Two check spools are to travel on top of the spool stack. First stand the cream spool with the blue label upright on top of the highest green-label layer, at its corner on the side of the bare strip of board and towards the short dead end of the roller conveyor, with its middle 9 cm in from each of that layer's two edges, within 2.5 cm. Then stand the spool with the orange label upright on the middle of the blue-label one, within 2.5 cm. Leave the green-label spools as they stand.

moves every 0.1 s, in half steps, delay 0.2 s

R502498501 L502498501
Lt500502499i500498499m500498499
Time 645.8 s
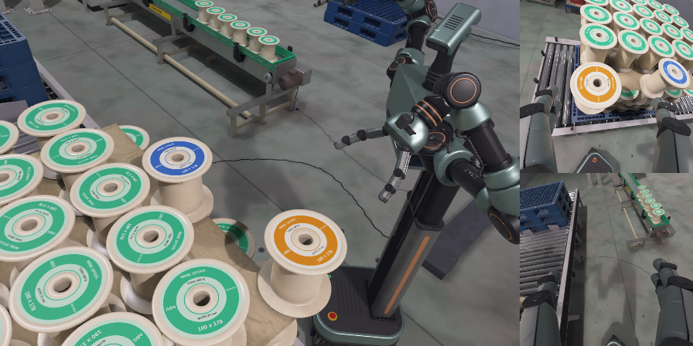C542 R584638661450563559580509559126t500425646i512574647m488574647e677640653 L565636402432568473447479582126t500575645i512426647m488426647e652652389

Lt500510494i500490495m500490495
Lt500519488i500480489m500480489
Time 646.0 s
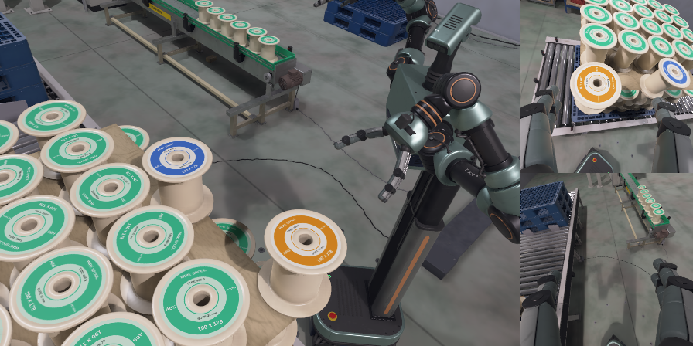C542 R584638661450563559580509559126t500425646i512574647m488574647e677640653 L565636402432568473447479582126t500575645i512426647m488426647e652652389

Lt500523483i500476484m500476484
Lt500518485i500480486m500480486
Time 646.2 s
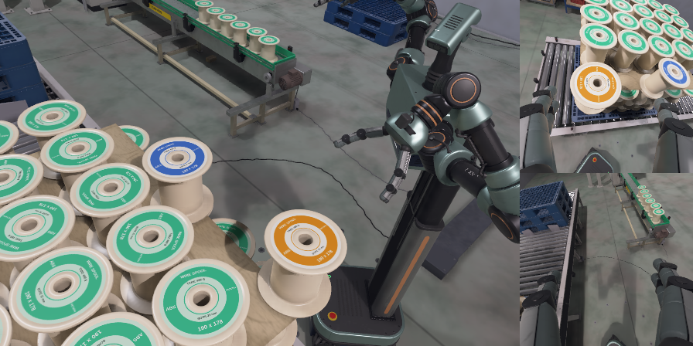C542 R584638661450563559580509559126t500425646i512574647m488574647e677640653 L565636402432568473447479582126t500581642i512421644m488421644e652652389

hold
Li500495496m500495496
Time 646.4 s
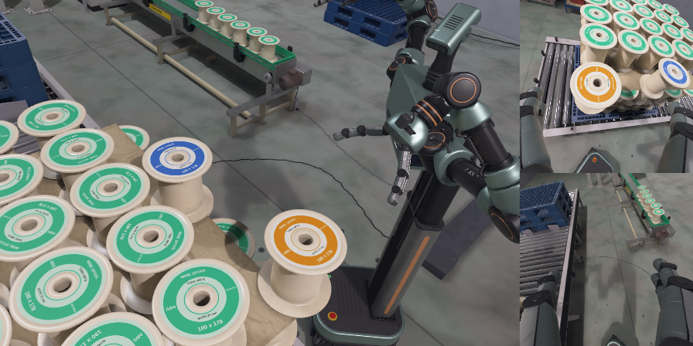C542 R584638661450563559580509559126t500425646i512574647m488574647e677640653 L565636402432568473447479582126t500595632i512406635m488406635e652652389

hold
hold
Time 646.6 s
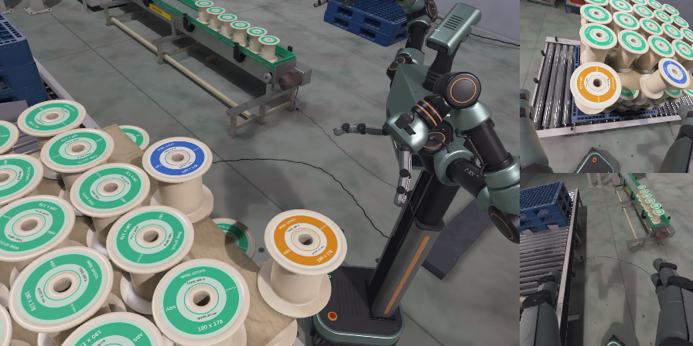C542 R584638661450563559580509559126t500425646i512574647m488574647e677640653 L565636402432568473447479582126t500601626i512398629m488398629e652652389

L499502506502502501500
L491504516505506503500
L481508533511510504500
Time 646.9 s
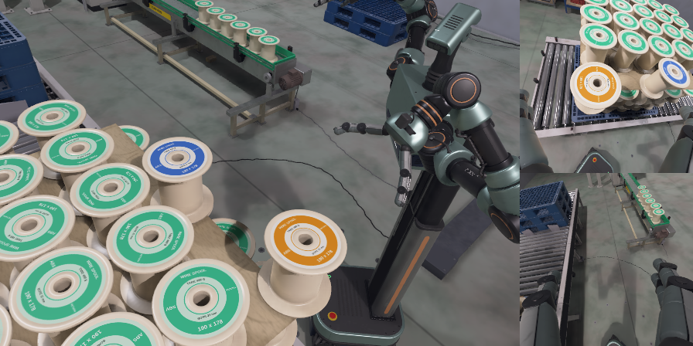C542 R584638661450563559580509559126t500425646i512574647m488574647e677640653 L565636403432568474447479582126t500602626i512398629m488398629e652653389

L472514548519514504500
L462520568526522506500
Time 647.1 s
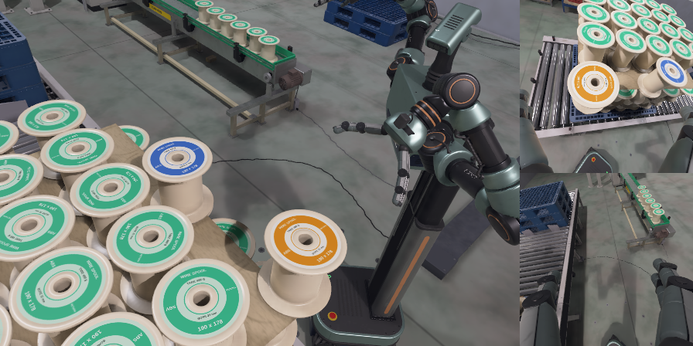C542 R584638661450563559580509559126t500425646i512574647m488574647e677640653 L563636405430568478450476583126t500602626i512398629m488398629e650654388

L453524584533526508500
L445526593536528505500
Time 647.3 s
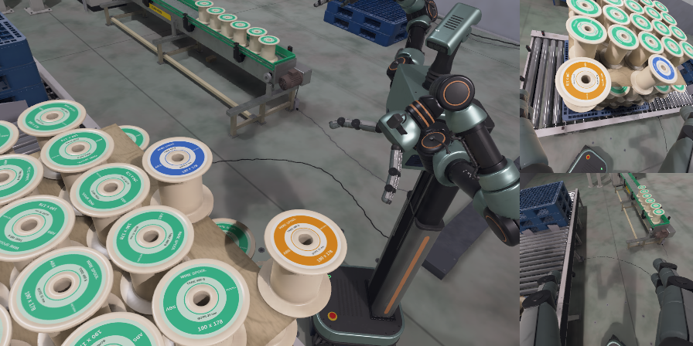C542 R584638661450563559580509559126t500425646i512574647m488574647e677640653 L560638410429568484454471584126t500602626i512398629m488398629e649654388

L443528597539530504500e435542496
L445526602541530505500e445538498
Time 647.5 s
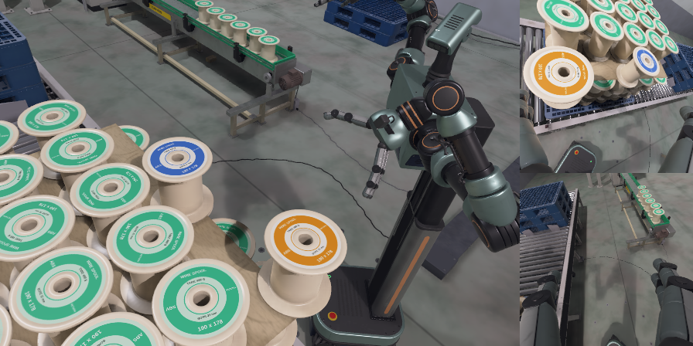C542 R584638661450563559580509559126t500425646i512574647m488574647e677640653 L555640419426567500463459584126t500602626i512398629m488398629e642659387

L443526601540528507500e467524501
R504500500 L445526598539526509500e451542504
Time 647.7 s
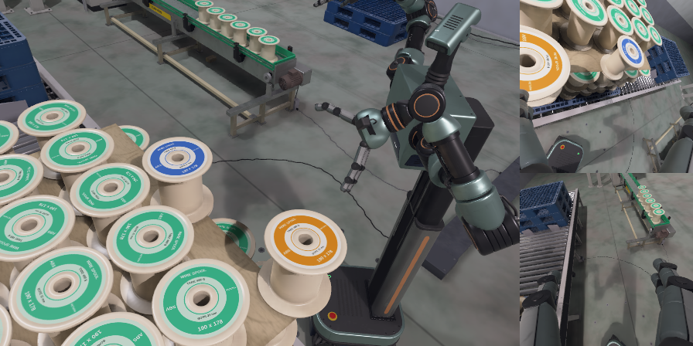C542 R584638661450563559580509559126t500425646i512574647m488574647e678640653 L549644430426565518473447580126t500602626i512398629m488398629e636663386

L444528599538524511500e416584513
L442530603541524513500e412598523
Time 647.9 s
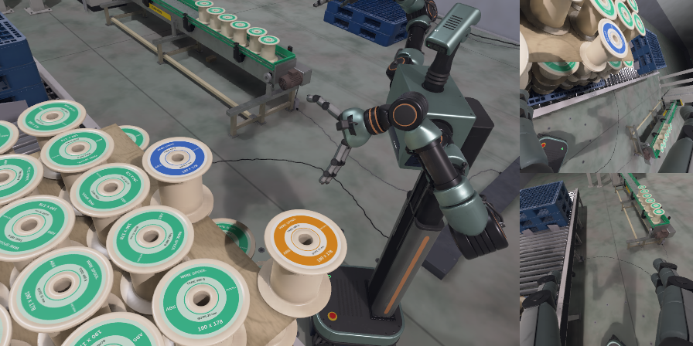C542 R584638661450563559580509559126t500425646i512574647m488574647e678640653 L542647442428559535482435574126t500602626i512398629m488398629e632666386

L443532601545524515500e428600532
L451534594547524514500e444604539
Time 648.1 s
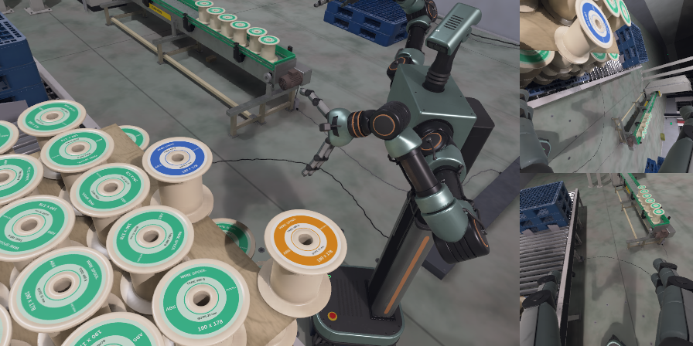C542 R585638661450563559580509559126t500425646i512574647m488574647e677640653 L537650454430550550492424564126t500602626i512398629m488398629e623675388

L460536588551524512500e455614553
L466538577555524509500
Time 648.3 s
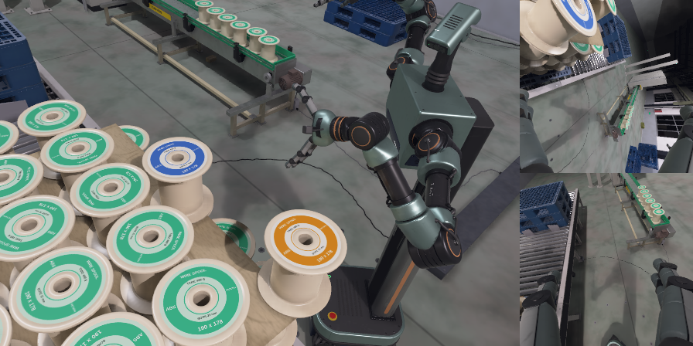C542 R584638661450563559580509559126t500425646i512574647m488574647e677640653 L530654465433538564501414551126t500602626i512398629m488398629e615686391

L467542564561526506500
L464546549566526502500
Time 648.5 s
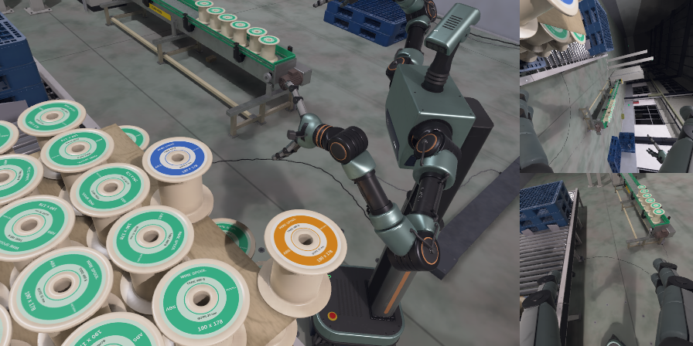C542 R584638661450563559580509559126t500425646i512574647m488574647e677640653 L525657476438521576508406533126t500602626i512398629m488398629e609699397

L463546532570522499500
L462546517574516497500
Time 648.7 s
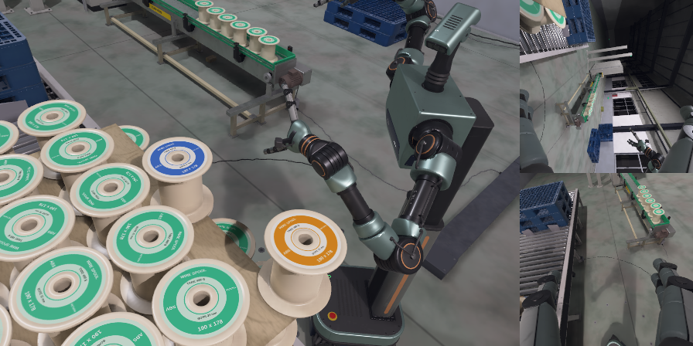C542 R584638661450563559580509559126t500425646i512574647m488574647e677640653 L522662483447501585512401509126t500602626i512398629m488398629e606713406

R503498499 L462542501575504495500
L463538488573494490500
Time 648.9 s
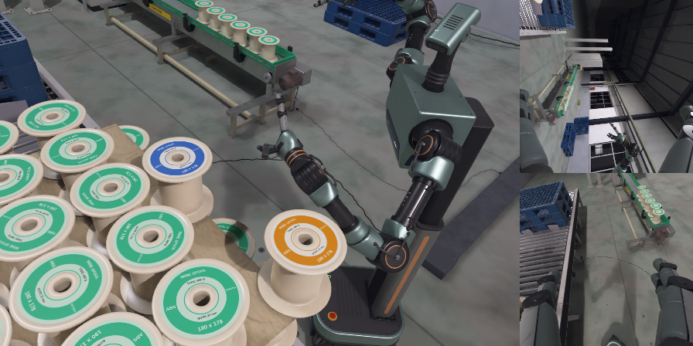C542 R584638661450563559580509559126t500425646i512574647m488574647e677640653 L517666487454478586511402482126t500602626i512398629m488398629e605726418

L460538477568484482500
L461536468564478475500
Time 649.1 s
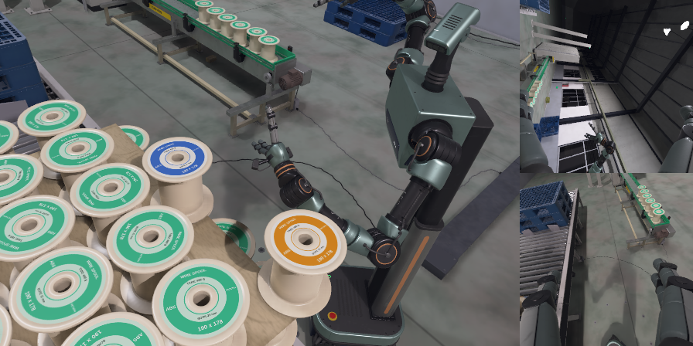C542 R584638661450563559580509559126t500425646i512574647m488574647e677640653 L513671488455456578508411454126t500602626i512398629m488398629e607736430

L461534461560472465500
L459530455554468460500
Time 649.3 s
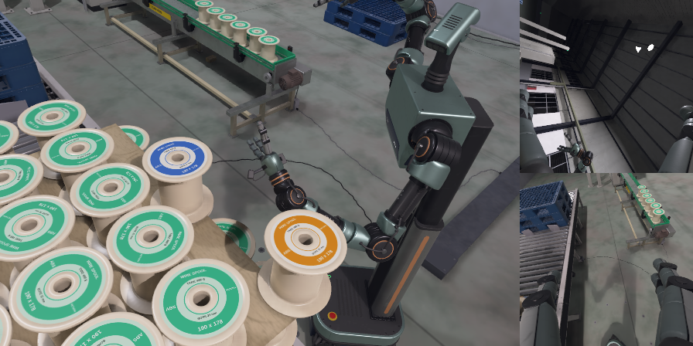C542 R584638661450563559580509559126t500425646i512574647m488574647e678640653 L508675485448440561506426433126t500602626i512398629m488398629e610742440

L460524449551466456500
L464518446551466456500
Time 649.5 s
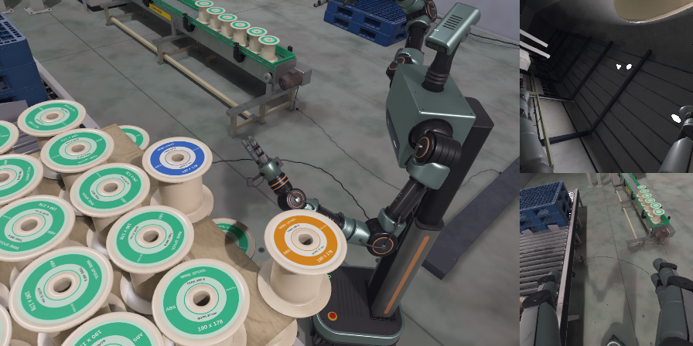C542 R584638661450563559580509559126t500425646i512574647m488574647e678640653 L503679480435436541505443418126t500602626i512398629m488398629e614746448

L470516448550466455500
L472516449547468451500
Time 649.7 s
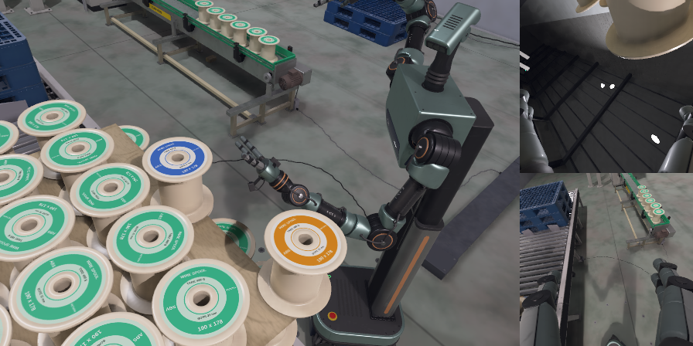C542 R584638661450563559580509559126t500425646i512574647m488574647e678640653 L497682475420443519507459409126t500602626i512398629m488398629e616748455

L478516455543474451500
L486512461539482453500
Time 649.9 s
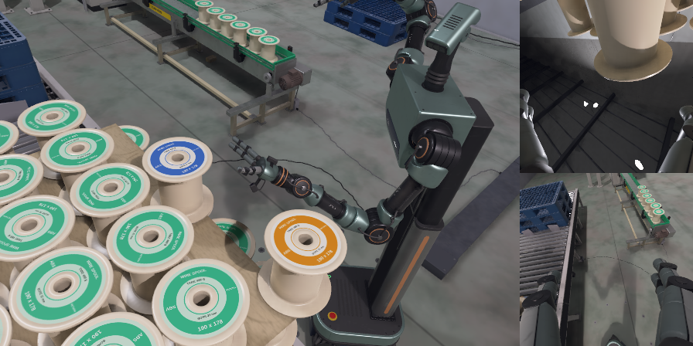C542 R584638661450563559580509559126t500425646i512574647m488574647e678640653 L493685468410456499514475404126t500602626i512398629m488398629e615748463

L490510469532492458500
L496508479522500467500
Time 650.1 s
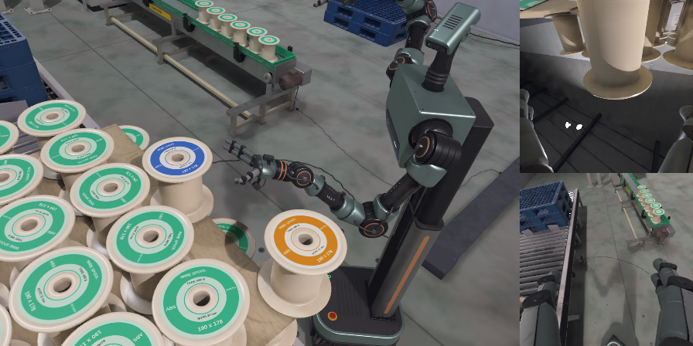C542 R584638661450563559580509559126t500425646i512574647m488574647e678640653 L490688464404475484519487403126t500602626i512398629m488398629e611747468

L499504486514502476500
L501500491509502484500
